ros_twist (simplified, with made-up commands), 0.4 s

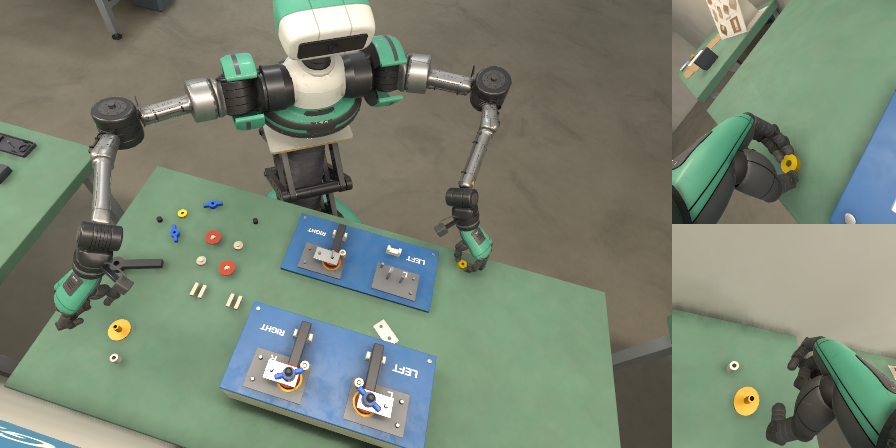R 514 -630 129, 0 0 -100, 43 -90 0, 29, tips 16 16 107, 16 78 107, 6 43 74, -10 40 66, -22 39 59. L 600 291 16, 1 -1 -100, -90 -44 0, 18, tips 15 -30 124, 24 -64 125, 6 -62 125, -10 -42 56, -22 -42 51. Base. Camera 921 -288 990, -47 23 -85, 32 95 8

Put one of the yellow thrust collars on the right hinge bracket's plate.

right_twist: {linear: {x: 0.000, y: -0.001, z: -0.001}, angular: {x: 0.00, y: 0.00, z: 0.00}}
right_gripper: {position: 0.029}
right_thumb: {thumb_x: 0.000, thumb_y: 0.000, thumb_z: 0.000}
right_index: {index_x: 0.000, index_y: 0.000, index_z: 0.000}
right_middle: {middle_x: 0.000, middle_y: 0.000, middle_z: 0.000}
right_ring: {ring_x: 0.000, ring_y: 0.000, ring_z: 0.000}
right_little: {little_x: 0.000, little_y: 0.000, little_z: 0.000}
left_twist: {linear: {x: 0.000, y: -0.003, z: 0.024}, angular: {x: 0.00, y: 0.00, z: -0.01}}
left_gripper: {position: 0.003}
left_thumb: {thumb_x: 0.000, thumb_y: 0.000, thumb_z: 0.000}
left_index: {index_x: 0.000, index_y: 0.000, index_z: 0.000}
left_middle: {middle_x: 0.000, middle_y: 0.000, middle_z: 0.000}
left_ring: {ring_x: 0.000, ring_y: 0.000, ring_z: 0.000}
left_little: {little_x: 0.000, little_y: 0.000, little_z: 0.000}
cmd_vel: {linear: {x: 0.000, y: 0.000}, angular: {z: 0.000}}
